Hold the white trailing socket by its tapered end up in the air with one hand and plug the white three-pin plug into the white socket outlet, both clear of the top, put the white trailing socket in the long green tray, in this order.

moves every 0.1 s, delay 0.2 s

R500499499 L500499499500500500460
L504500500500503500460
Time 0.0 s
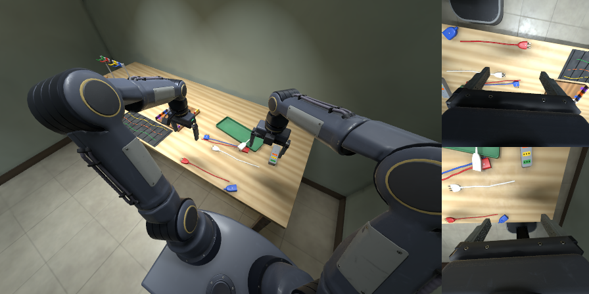C552 R547627341500600500588500453110e568546269 L460635370500600500411500547110e445542301

L510501501501507500460
L520504504501515499500
L531507508502524499460
L537509511502530499471
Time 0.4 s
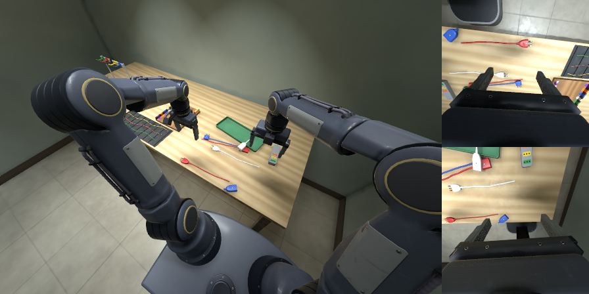C552 R547627341500600500588500453110e568546269 L465636371501600500418500557080e446543303

L539510511502533498500
L539510511501533497500
L538510510501533498500
L538511509501534498500
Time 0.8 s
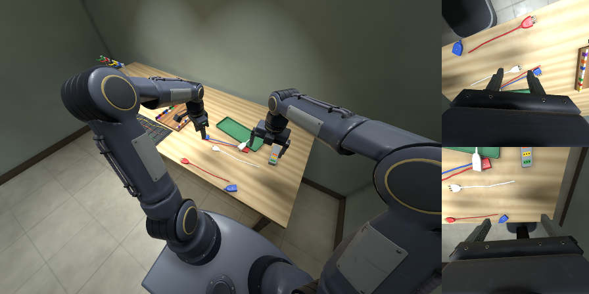C552 R547627341500600500588500453110e568546269 L480640376504600501452501588051e449546312

L536511509501533497500
L534510509501533497500
L533511508501533497500
L532511507500533497500
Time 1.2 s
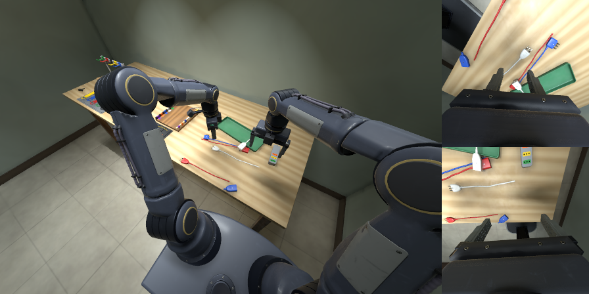C552 R547627341500600500588500453110e568546269 L496645381507600499500501600051e453551323

L530511507500532498500
L529512506500533498500
L528512505499533497500
L526512506499533498500
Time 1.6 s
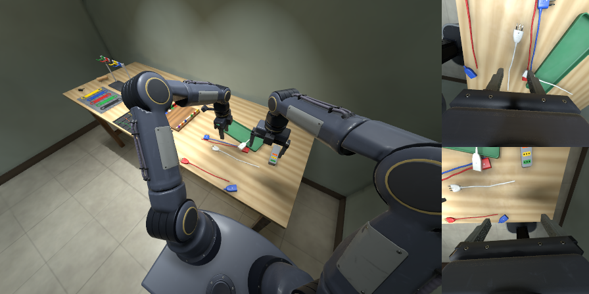C552 R547627341500600500588500453110e568546269 L509651385509599494548500588051e458559333

L525512506499533498500
L524512505498534498500
L522513504498534499500
L521513504498533499500
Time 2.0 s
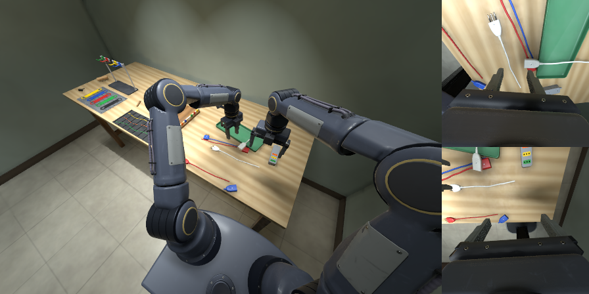C552 R547627341500600500588500453110e568546269 L520656388508599487584500554051e464569343

L520513504498533499500
L518514504498534499500
L517514504498534500500
L515514503498533500500
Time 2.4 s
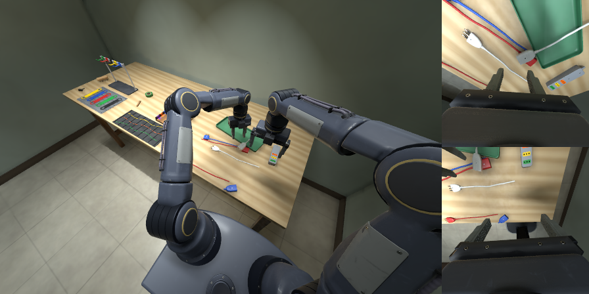C552 R547627341500600500588500453110e568546269 L528662390501598481600500507051e473580349

L514514503498533500500
L513514503498533500500
L511513503499531501500
L508510502499525501500
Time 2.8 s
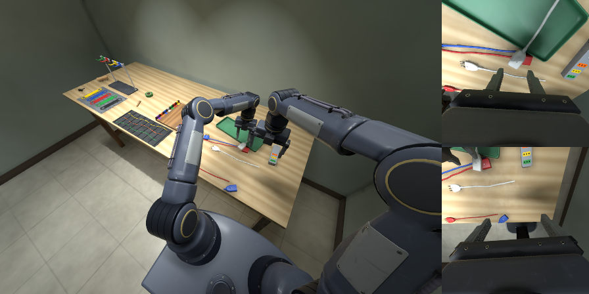C552 R547627341500600500588500453110e568546269 L534669392491597479591500459051e484591352

L506507501499518501500e512517502
L502504501500510500500e504512503
Le500506502
hold
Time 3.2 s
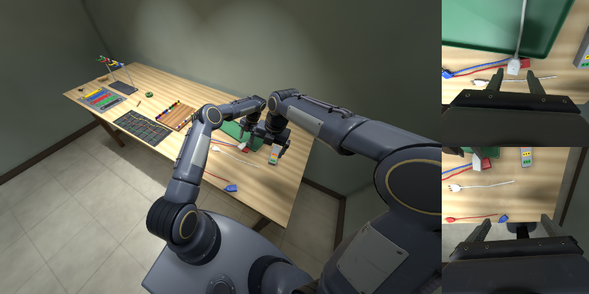C552 R547627341500600500588500453110e568546269 L537673393484597481576500435051e489596353

hold
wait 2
L500499498
L500498497
hold
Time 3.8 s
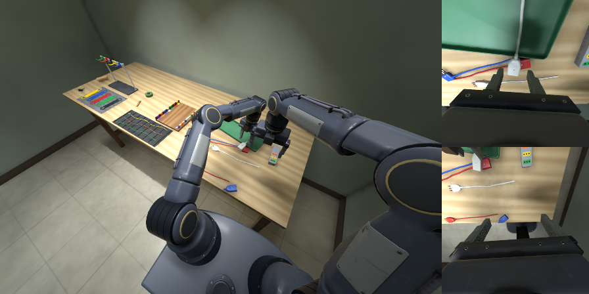C552 R547627341500600500588500453110e568546269 L537672393485597482576500435051e488596353

hold
L500500499
L500503499500501500500
L500506499500502499500e498508503
L499510499500503498500e492515506
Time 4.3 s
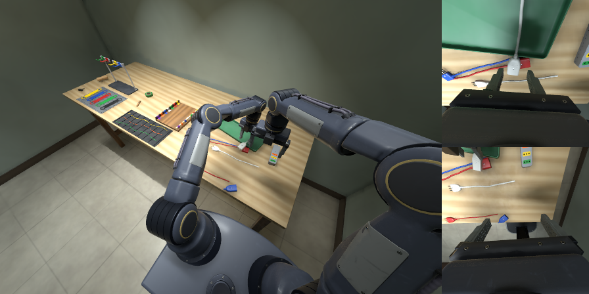C552 R547627341500600500588500453110e568546269 L537673393485597482576500435051e488596353

L499514499500504498500e489521507
L499516499500503498500e492520506
L499516499500502499500e496517504
L500514499
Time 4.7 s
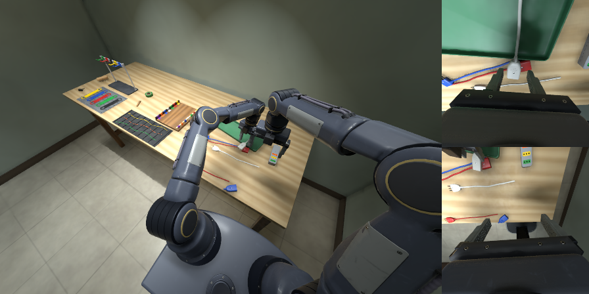C552 R547627341500600500588500453110e568546269 L536678393486597482573498431051e484603356

L500510499
L500504499
hold
hold
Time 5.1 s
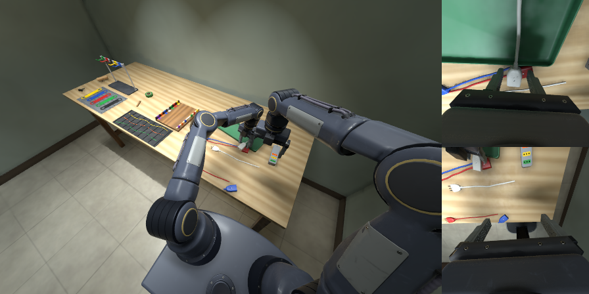C552 R547627341500600500588500453110e568546269 L536683393486597482572497430051e484607356

L500499499501500500460
L500499499501500500460
L500499499500500500460
L500499498500500500460
hold
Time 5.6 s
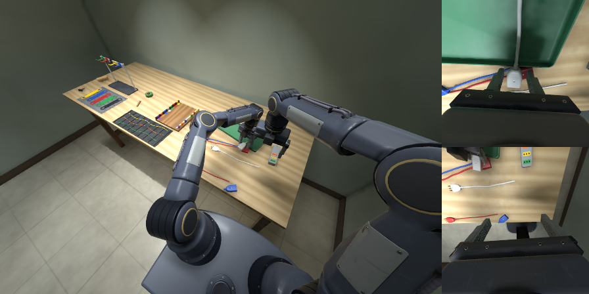C552 R547627341500600500588500453110e568546269 L536684393486598483572498430035e484607356

L500499499
hold
hold
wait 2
R500500498500500500460 L500492499
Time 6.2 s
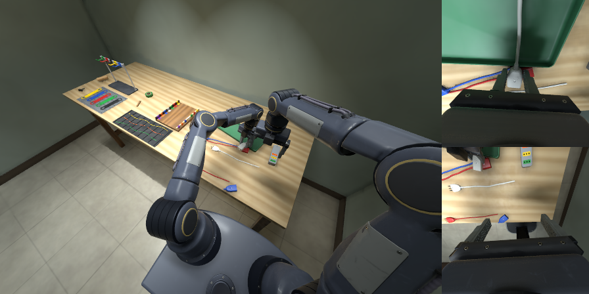C552 R547627341500600500588500453110e568546269 L536684393486598483572498430034e484607356

R500500498500500500460 L500483499
R499500500501499500460 L500469498500499500500
R497501502501498500500 L499459499500496500500
R489505509501494499460 L496457499500489500500
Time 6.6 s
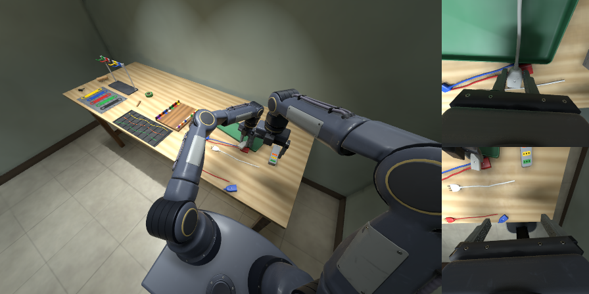C552 R547628341500600500589500454105e568546269 L536677393486598483572498431034e483603356

R480510518502488499461 L492462499500481500500
R471516526503483499500 L485467500500474500500e483485499
R468519530504480499500 L479473502499471501500e477488498
R466521532505478499500 L473476503499470501500e473486497
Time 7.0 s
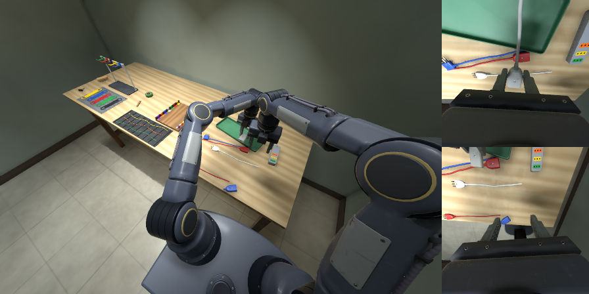C552 R537633350501600503596500472051e563550276 L532659393492598480590498456034e478593354

R465522532506477500500 L468479503500469501500e468484496
R465524531506476500500 L462483503500469500500
R466525531506475500500 L460486504500470500500
R467528531506474501500 L457489505499470501500
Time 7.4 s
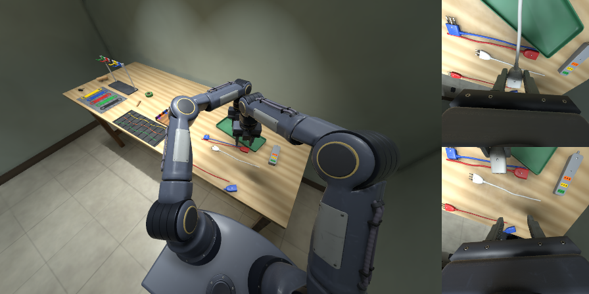C552 R524642363500600510600500502051e556560288 L519652395500598478600499495034e464587352

R469529529506474502500 L457491505499470501500
R470531528506472502500 L457493505500469501500
R470533527507471503500 L457495505500469500500
R472535525507471504500 L461496505499469500500
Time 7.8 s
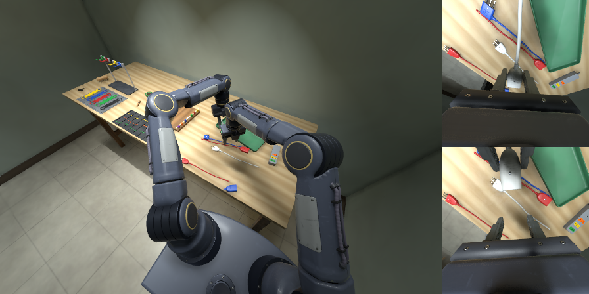C552 R510654375493598516592500540051e550575299 L501648397509597480592500540034e449580346

R474536522506470504500 L464497505499470500500
R478536518505471504500 L469498505500471501500
R481534515504473505500 L473499504500473501500e483495489
R487524510504480504500 L482499502499480500500
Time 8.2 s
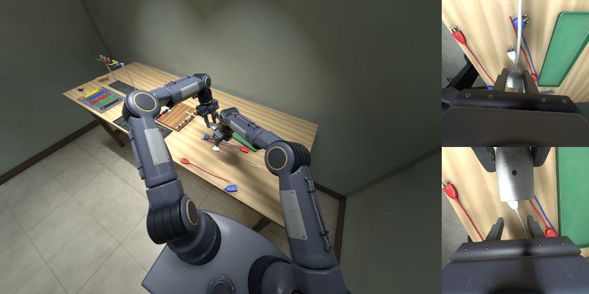C552 R499670385480596517566500575051e546595307 L485647400518597485564500576034e439575340

R493517505503486503500 L488499501500487500500
R497506502 L495498500500494500500
hold
R500499499500500500500
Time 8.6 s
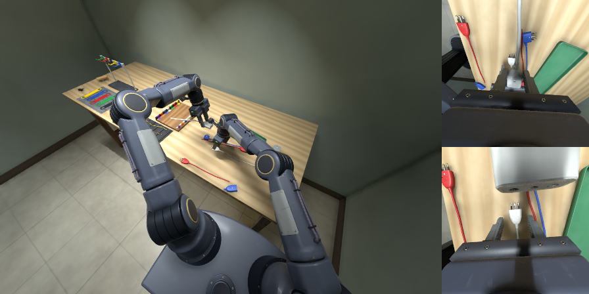C552 R495678389472595515548500588051e543606310 L479647401520597489547500588034e435574337

hold
hold
hold
hold
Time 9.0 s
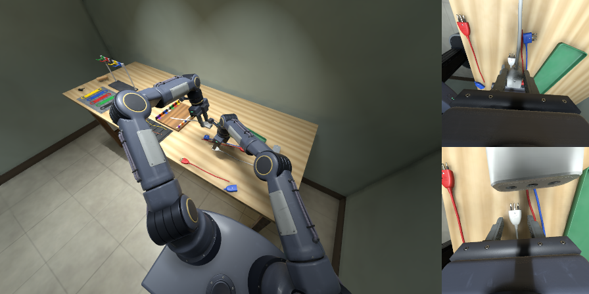C552 R495678389472595515548500588051e543607309 L479647401521597488547501588034e435574338

R501498497
R501498496
L500499498
hold
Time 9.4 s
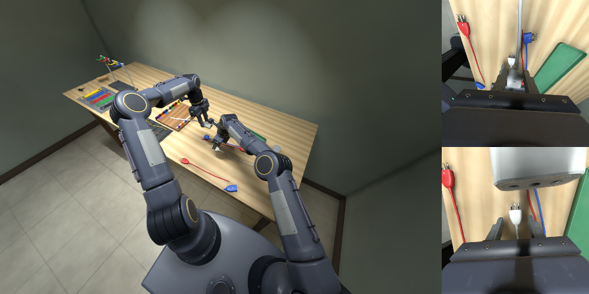C552 R495678388472595515548500588051e544606309 L479647401521597488547501588034e435574338

hold
hold
R500505498
R500512499
R501518499
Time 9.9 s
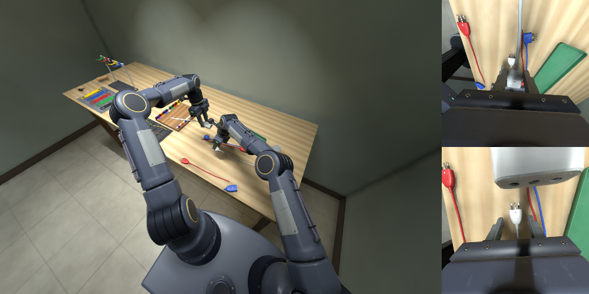C552 R495679388472595515548500588051e544606310 L479647401521597488547501588034e435574338

R501521499
R501517499
R500512498
R500505498
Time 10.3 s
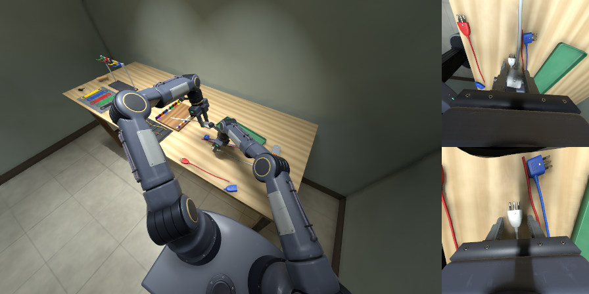C552 R495687388472595515548500588051e542612310 L479647401521597488547501588034e435574337

hold
hold
R501499499500500500460
R500499499500500500460
R500499498500500500460
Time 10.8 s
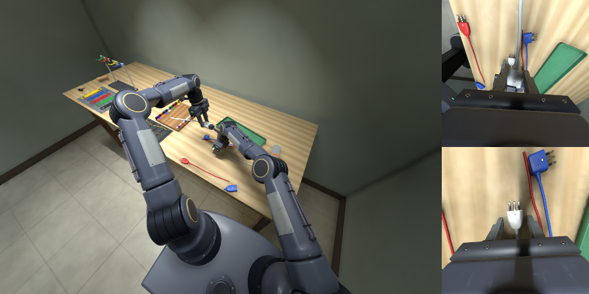C552 R495689389472595515548500588051e542613310 L479647401521597488547501588034e435574337

R500498498501500500460
R501498498501500500490
R501499498500500500490
R501500498500500500490
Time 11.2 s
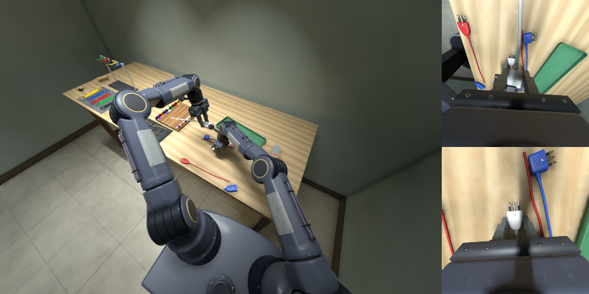C552 R495689389472595516548500588033e542613310 L479647401521597488547501588034e435574337

R500499498
hold
hold
hold
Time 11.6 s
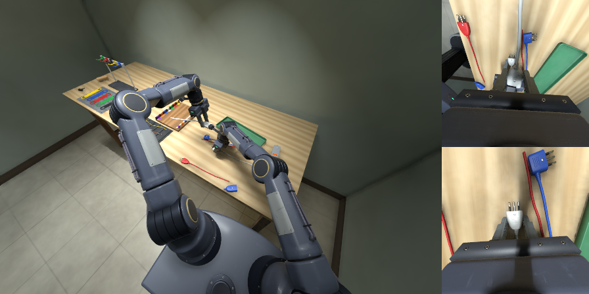C552 R495689389472595515548500588033e542613310 L479647401521597488547501588034e435574337

hold
R501491498
R501481498
R500466498
R501455498 L501499498
R505449496 L504500497
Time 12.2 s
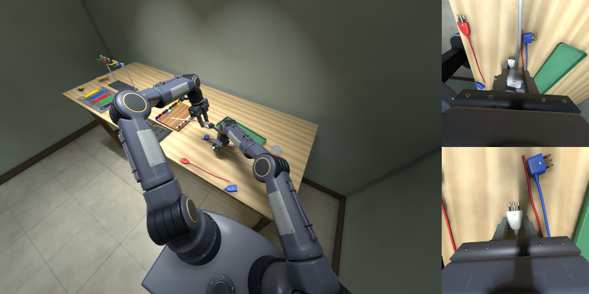C552 R495681389472595516548500588033e543608310 L479647401521597488547501588034e435574337

R512448494 L509501494
R524456490 L518504489
R534464486 L527506485
R541475484500499500500 L531507482
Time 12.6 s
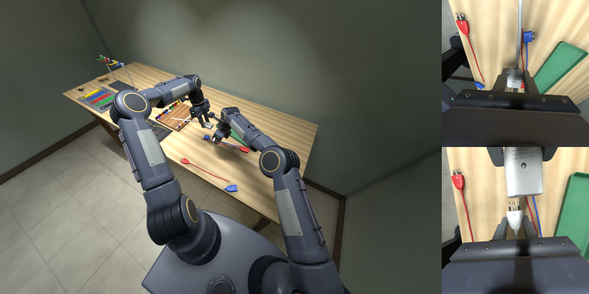C552 R500661387472595516548499588033e550592307 L483649399521597488547501588034e436573337

R541483484 L530507482
R531491488499499500500 L523505487
R519495493 L515503491
R509498496 L507501495
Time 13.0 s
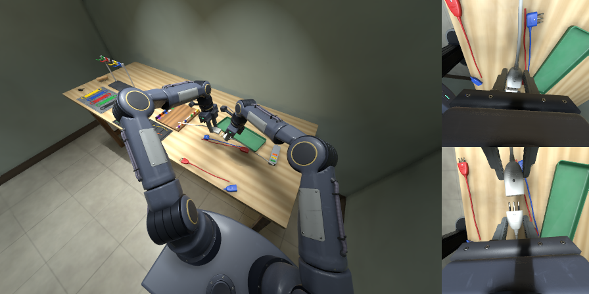C552 R514653382472595516547499588033e564580302 L494652393520597488547501588034e439572338

hold
hold
hold
hold
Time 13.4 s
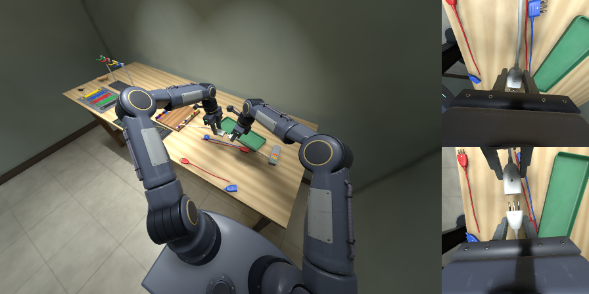C552 R518652381472595515547500588033e566580302 L497653391521597488547501588034e440572338

hold
R497500501
R493501502
R492501502501500499500
R494500502
R495499502
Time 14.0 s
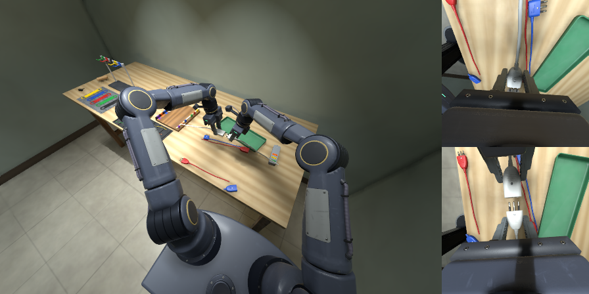C552 R516653382473595515547500588033e564581302 L497653391521597488547501588034e440572338

R496499501
R495499501
R495499501 L501498498
R497499500
